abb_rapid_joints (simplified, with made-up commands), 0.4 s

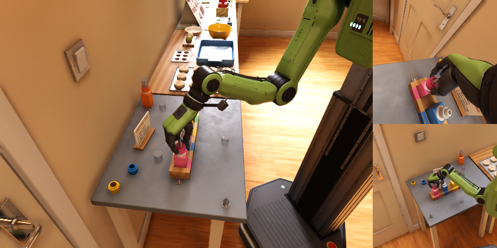R joints 20 -6 96 -79 -10, 582 -100 118, 0 0 -100, 99 17 0, 15, tips 6 25 125, 26 63 126, 6 45 69, -10 42 61. Torso joints 803. Base. Camera 738 396 657, -26 -71 -65, -93 36 -2
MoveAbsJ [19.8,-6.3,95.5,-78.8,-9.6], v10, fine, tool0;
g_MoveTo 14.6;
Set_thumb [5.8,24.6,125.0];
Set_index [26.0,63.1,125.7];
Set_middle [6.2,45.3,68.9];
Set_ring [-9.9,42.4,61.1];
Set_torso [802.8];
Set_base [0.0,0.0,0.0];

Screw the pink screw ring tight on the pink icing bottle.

MoveAbsJ [19.7,-6.3,95.7,-78.9,-9.6], v10, fine, tool0;
g_MoveTo 2.8;
Set_thumb [20.6,42.8,119.1];
Set_index [17.8,47.8,119.9];
Set_middle [6.2,45.3,69.0];
Set_ring [-9.9,42.4,61.2];
